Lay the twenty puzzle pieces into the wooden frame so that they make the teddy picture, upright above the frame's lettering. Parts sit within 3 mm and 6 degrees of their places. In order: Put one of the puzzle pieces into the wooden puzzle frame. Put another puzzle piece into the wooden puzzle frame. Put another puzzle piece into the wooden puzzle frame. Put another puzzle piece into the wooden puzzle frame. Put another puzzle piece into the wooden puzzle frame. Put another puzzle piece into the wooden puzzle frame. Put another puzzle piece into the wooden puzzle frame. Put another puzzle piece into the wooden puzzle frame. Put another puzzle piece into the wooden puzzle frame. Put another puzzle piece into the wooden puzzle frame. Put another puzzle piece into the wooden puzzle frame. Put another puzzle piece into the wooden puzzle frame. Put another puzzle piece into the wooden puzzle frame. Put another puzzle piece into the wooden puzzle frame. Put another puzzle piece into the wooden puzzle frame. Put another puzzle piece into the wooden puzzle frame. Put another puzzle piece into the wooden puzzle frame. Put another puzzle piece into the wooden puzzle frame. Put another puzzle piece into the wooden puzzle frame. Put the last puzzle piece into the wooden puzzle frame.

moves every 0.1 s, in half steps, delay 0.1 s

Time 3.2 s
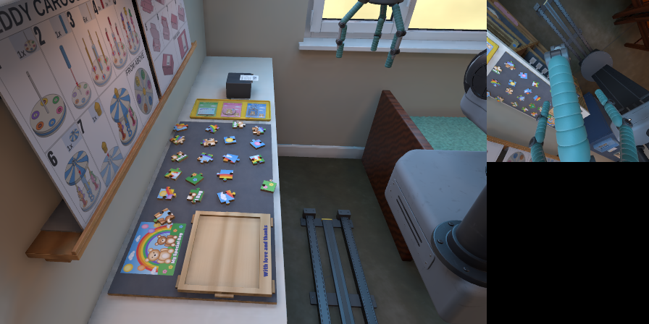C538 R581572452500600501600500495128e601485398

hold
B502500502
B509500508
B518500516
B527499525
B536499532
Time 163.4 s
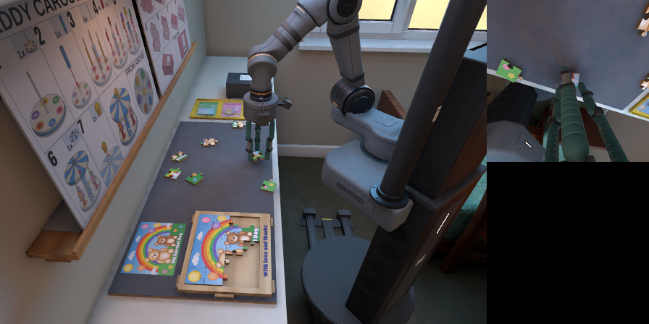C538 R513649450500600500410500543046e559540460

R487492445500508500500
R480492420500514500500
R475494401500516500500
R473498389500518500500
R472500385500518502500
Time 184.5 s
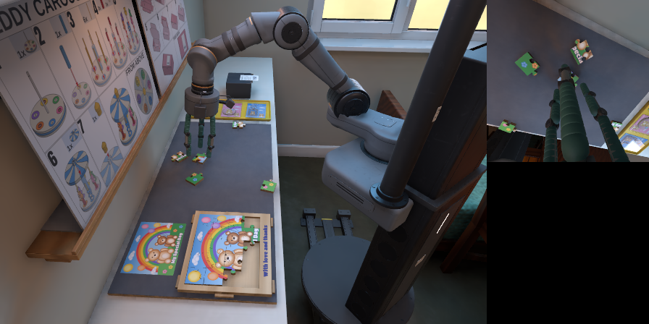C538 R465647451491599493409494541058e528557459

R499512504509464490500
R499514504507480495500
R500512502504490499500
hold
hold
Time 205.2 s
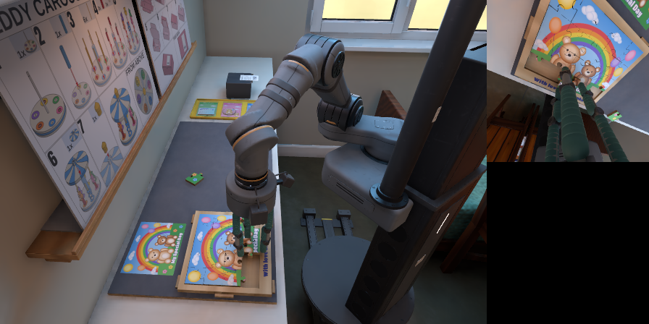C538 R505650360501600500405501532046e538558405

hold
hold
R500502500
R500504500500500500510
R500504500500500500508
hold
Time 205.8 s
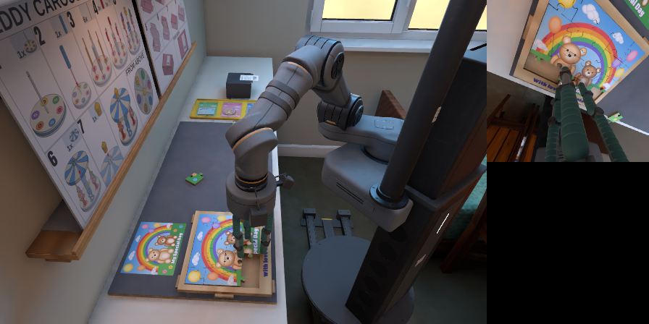C538 R505651361501600500405501532048e538558405

hold
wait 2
R500494500500500500505
R498490502500502500500
R495490509500510500500
R489490520500522500500
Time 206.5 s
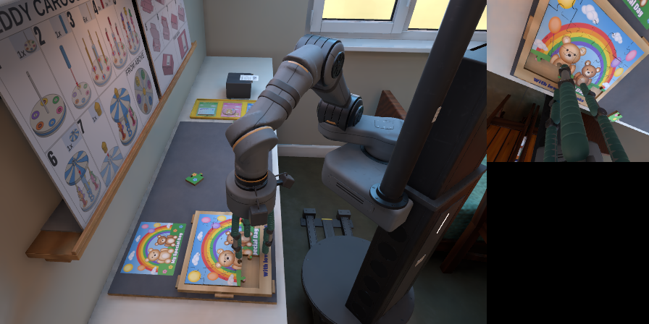C538 R505650361501600500405501532059e538558406

R474492541500544500500
R460496562500568500500
R450498577500584500500
R447500584502594500500
R446500586502598500500
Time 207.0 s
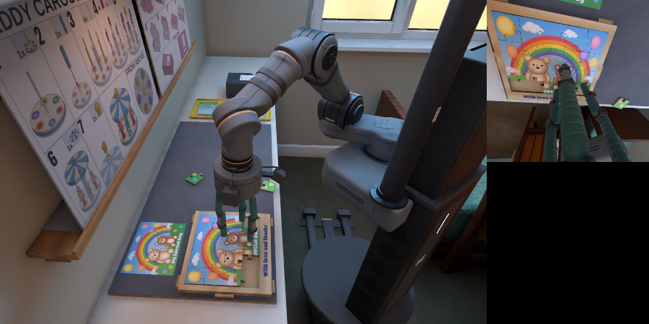C538 R496648373500600499432501573059e536556414

R444500589500600500500
R444500589500600500500
R444500589502600500500
R444500587502598500500
R444500587502598502500
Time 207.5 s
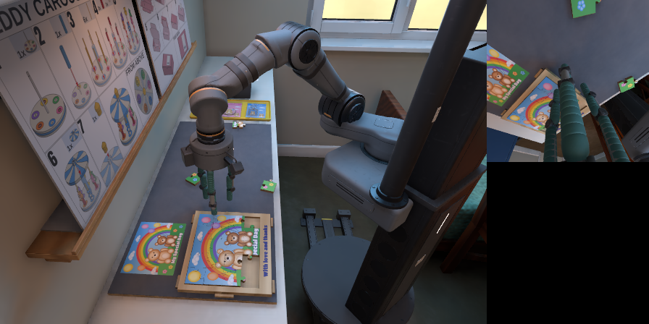C538 R481648397501600499519501598059e529557427

R446502586502598502500
R447502584500594502500
R456504572500582500500
R463506557502566500500
R474510537502544500500e485520519
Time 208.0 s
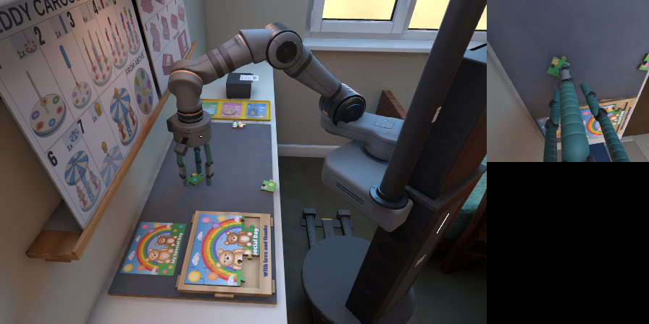C538 R466648420500600499588500547059e521561438

R484512523502526502500
R494510513500512502500
hold
R500502498
hold
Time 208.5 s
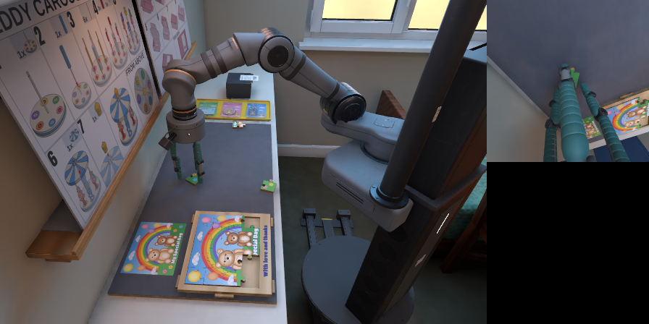C538 R462651426500600499597500525059e518564441

hold
R500504500
R500510500502500502500
R500510500
R500508500
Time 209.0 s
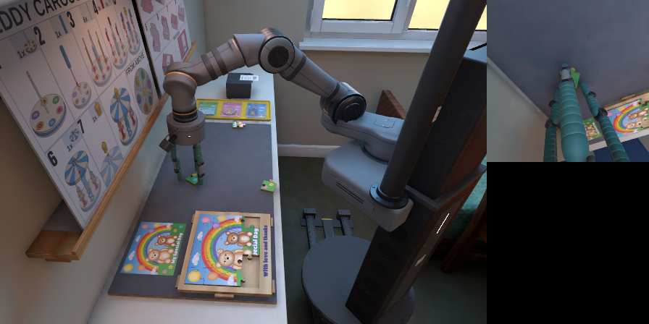C538 R462652426499600500597501525059e518564441

hold
hold
hold
R502500500500500500482
hold
R500500500
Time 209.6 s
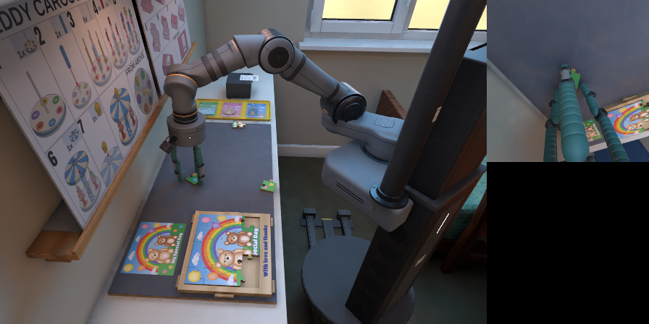C538 R462653426499600500597501525058e518565440

hold
hold
hold
hold
R500500500500500500490
R500496500
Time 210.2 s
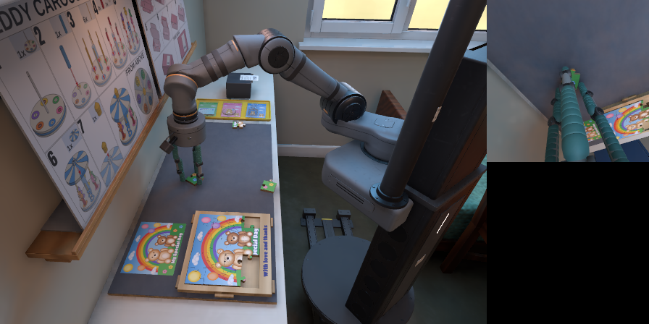C538 R462653426499600500597501525046e518565440

R500490500
R500484500
R500482500
R500484500
hold
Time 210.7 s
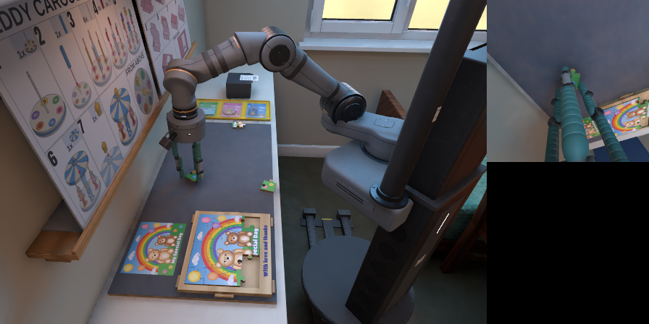C538 R462649426499600500597501525046e519563440

hold
hold
R505496493500492500500
R514492485500480500500
R530490471500460500500
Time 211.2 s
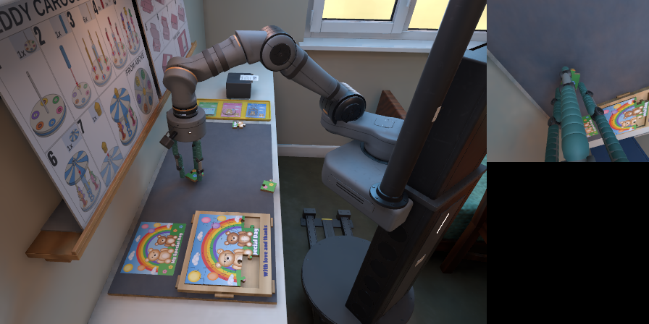C538 R463648425499600500596501529046e519563440

R545492456500440500500
R555494442500424498500
R560496437500416498500
R562500435500412498500
R564500434500412498500
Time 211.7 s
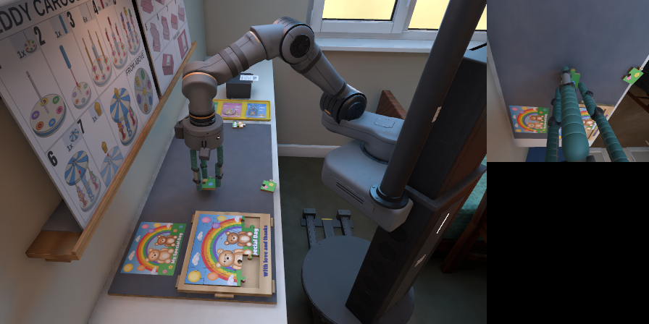C538 R477647411499600500558501581046e528557436

R564500434500412498500
R562500435500412498500
R562500435500412498500
R562500435500414498500
R559500439500418500500
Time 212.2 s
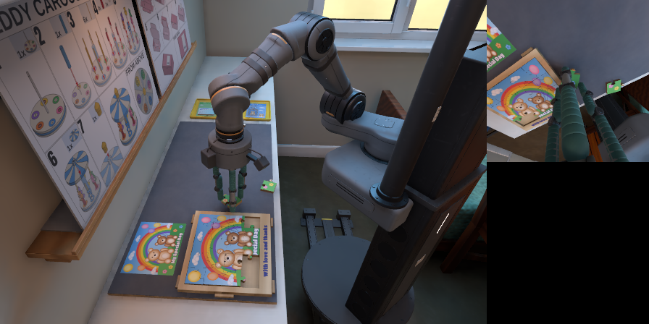C538 R494647393499600500478500598046e537552428

R553500444500424500500
R543502456500438498500
R531504466500456498500
R519508481500474498500
R509508490500488500500
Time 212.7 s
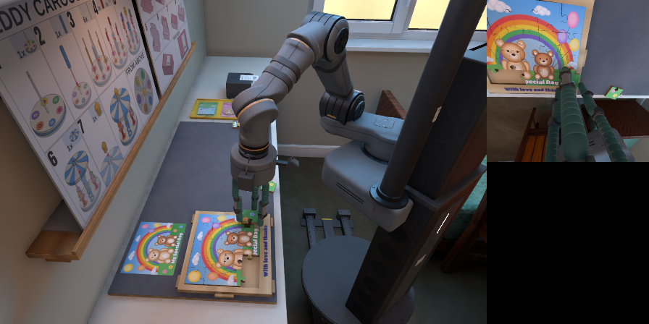C538 R506647381499600500428500570046e543550421

R502506498
R500504500500498500500
hold
hold
hold
R500502502500502500500
